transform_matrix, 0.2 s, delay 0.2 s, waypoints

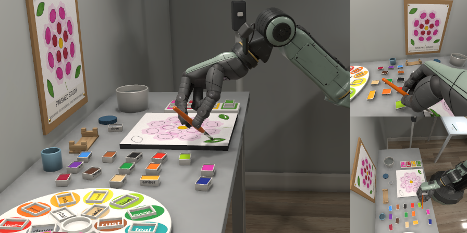R 600 330 89, 20 54 -82, 93 -35 0, 6, tips 20 42 149, 31 66 150, 8 68 149, -14 52 68. Camera 356 1390 425, 25 -93 -29, -97 -24 -5
matrix: 0.292 0.935 0.201 0.600 0.765 -0.355 0.537 0.330 0.574 -0.003 -0.819 0.089; gripper: 0.006; thumb: 0.020 0.042 0.149; index: 0.031 0.066 0.150; middle: 0.008 0.068 0.149; ring: -0.014 0.052 0.068

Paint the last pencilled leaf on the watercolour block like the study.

matrix: 0.292 0.935 0.200 0.601 0.765 -0.354 0.537 0.334 0.574 -0.004 -0.819 0.088; gripper: 0.000; thumb: 0.025 0.060 0.143; index: 0.029 0.055 0.146; middle: 0.007 0.062 0.146; ring: -0.013 0.051 0.068
